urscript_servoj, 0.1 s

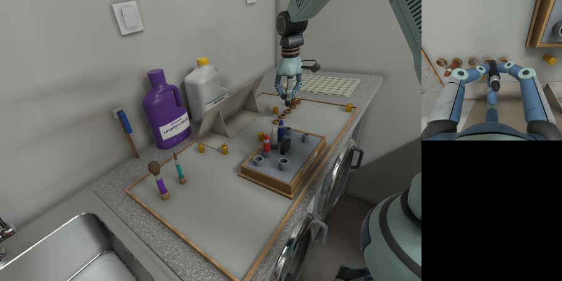R joints 33 25 95 4 55 -94, 426 -282 115, 0 0 -100, 53 85 0, 15, tips 0 -12 147, 15 10 146, -14 8 146. Torso joints 296. Base. Camera 96 469 475, 61 -58 -55, -75 -65 -15
servoj([0.5826, 0.4395, 1.6554, 0.0738, 0.9529, -1.6386])
rq_move(228)
set_thumb([0.000, -0.012, 0.147])
set_index([0.015, 0.010, 0.146])
set_middle([-0.014, 0.008, 0.146])
set_torso([0.296])
set_base([0.000, 0.000, 0.0000])

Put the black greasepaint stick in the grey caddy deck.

servoj([0.5282, 0.3378, 1.7973, 0.0753, 0.9171, -1.6027])
rq_move(255)
set_thumb([0.000, -0.004, 0.143])
set_index([0.005, 0.002, 0.141])
set_middle([-0.003, 0.002, 0.141])
